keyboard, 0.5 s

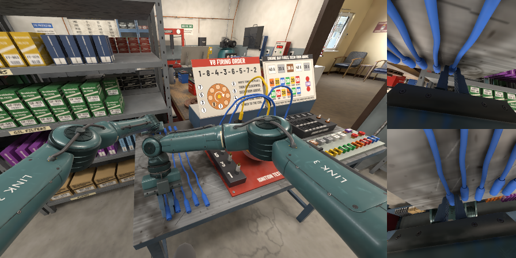R -80 446 211, 16 86 -49, 94 1 33, 14. L -231 446 640, -23 70 68, -95 0 -32, 14. Base. Camera 1341, 0 55 83, 100 0 0

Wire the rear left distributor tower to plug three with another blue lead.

R> d15 r63 s1 i4 j1 x14 L> r43 s20 k4 q6 l2 x14
